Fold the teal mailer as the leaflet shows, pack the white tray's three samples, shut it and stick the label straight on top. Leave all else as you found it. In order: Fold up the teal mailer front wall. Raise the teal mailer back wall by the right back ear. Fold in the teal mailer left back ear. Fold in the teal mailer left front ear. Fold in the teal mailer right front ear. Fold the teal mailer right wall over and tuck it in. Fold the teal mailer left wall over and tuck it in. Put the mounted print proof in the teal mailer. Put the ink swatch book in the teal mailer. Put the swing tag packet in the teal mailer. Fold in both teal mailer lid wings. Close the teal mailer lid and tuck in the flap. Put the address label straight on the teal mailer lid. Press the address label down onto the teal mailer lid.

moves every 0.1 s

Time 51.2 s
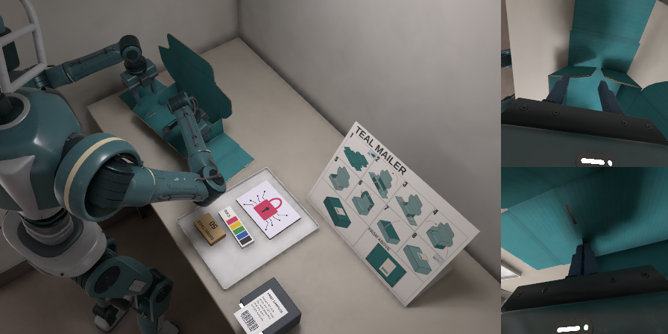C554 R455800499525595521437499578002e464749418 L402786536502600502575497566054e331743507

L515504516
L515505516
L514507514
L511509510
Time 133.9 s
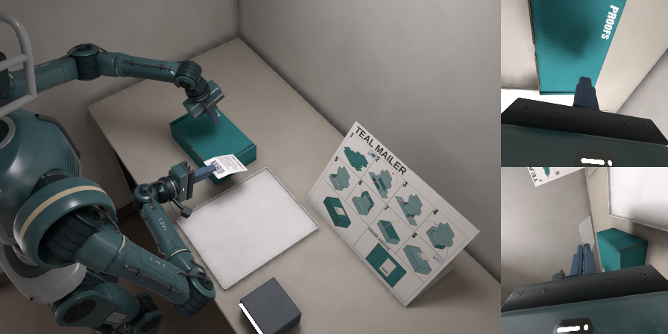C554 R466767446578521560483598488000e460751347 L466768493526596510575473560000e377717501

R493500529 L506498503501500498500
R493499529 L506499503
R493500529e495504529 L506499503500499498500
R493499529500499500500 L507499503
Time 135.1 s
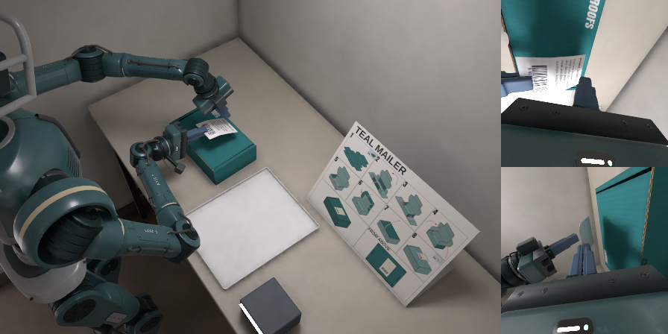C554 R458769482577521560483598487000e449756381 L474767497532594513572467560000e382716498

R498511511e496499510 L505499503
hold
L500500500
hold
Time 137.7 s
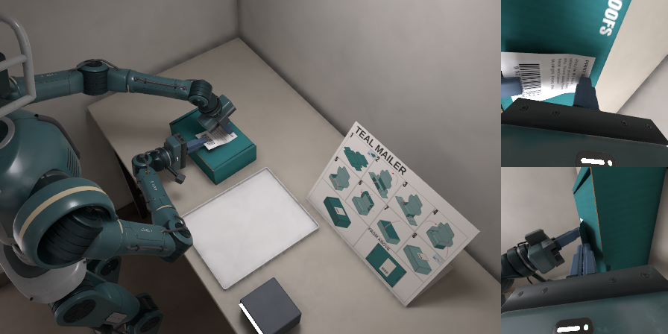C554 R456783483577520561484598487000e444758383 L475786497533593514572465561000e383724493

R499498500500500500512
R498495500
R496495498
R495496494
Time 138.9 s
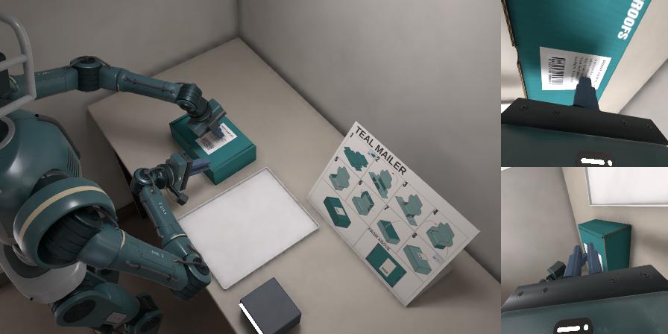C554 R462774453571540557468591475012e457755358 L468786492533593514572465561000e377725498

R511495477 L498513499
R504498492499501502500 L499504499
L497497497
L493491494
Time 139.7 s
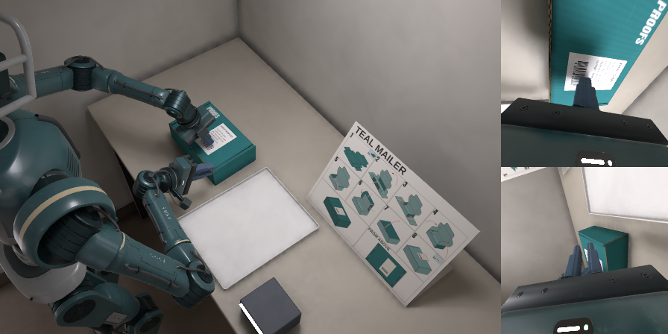C554 R464774449571543556466590474012e459753353 L460786485533593514572465561000e371727501

L499511498
hold
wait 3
R501500501
R502501501
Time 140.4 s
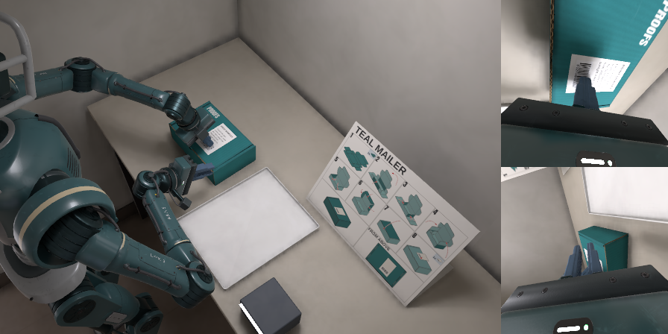C554 R464774449571543556466590474012e459753353 L460787485533593514571465561000e371728500

hold
hold
hold
R504493493500500500540 L499489500499500500540
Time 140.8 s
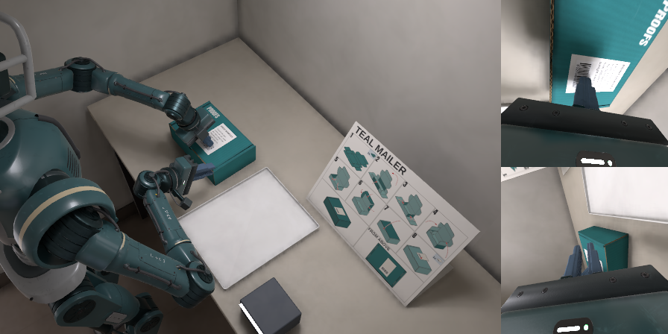C554 R464774449571543556466590474012e459753353 L460787485533593514571465561000e371728500

R507486486500500500540 L494475502499500501540
R508482483500500500540 L480468511501500501540e484483518
R507482483500500500540 L465473519502500502540e471483524
R508482484500500500537 L456478524503500502540
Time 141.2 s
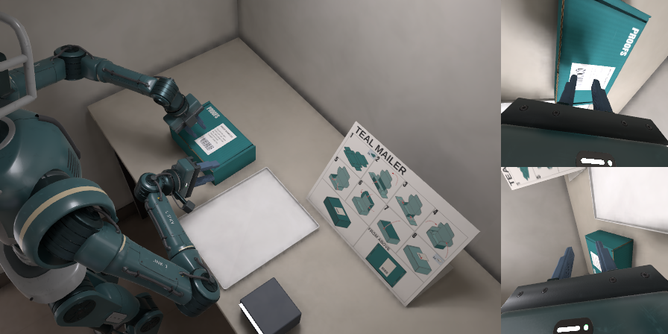C554 R467766442571543556466590474046e463749347 L450775490532594516572466560033e364722507

R507484485 L454480524503500502540
R505490490 L453479524503500503533
R502496496 L453480524503500503500
L457482523502500502500
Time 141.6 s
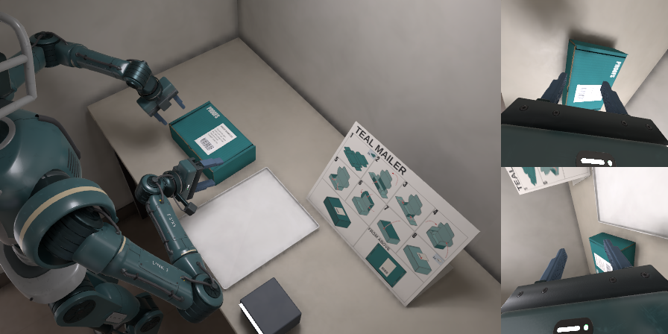C554 R469762439571543556466590473069e465746343 L430766500529594520573465559069e346717515

L463484520502500502500
L477490512
hold
hold
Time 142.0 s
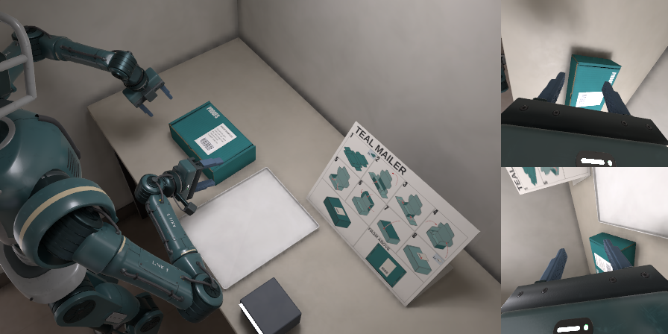C554 R469762439571543556466590474069e465746343 L422763504528594521574465558070e336714517

hold
L500500500
hold
hold
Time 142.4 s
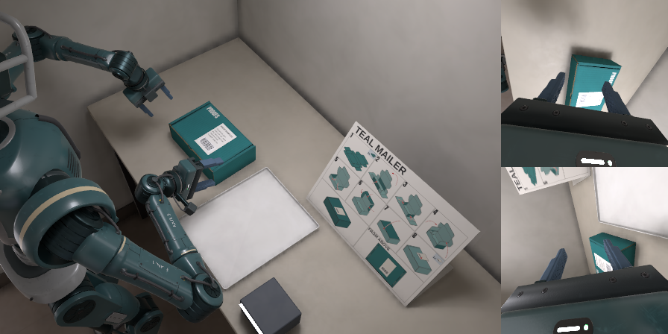C554 R469762439571543556466590474069e465746343 L422763504527594521574465558070e336714517

hold
hold
hold
hold
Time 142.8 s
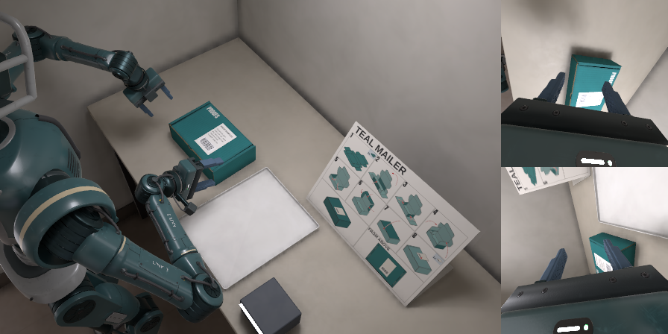C554 R469762439571543556466590474069e465746343 L422763504527594521574465558070e336714517

done
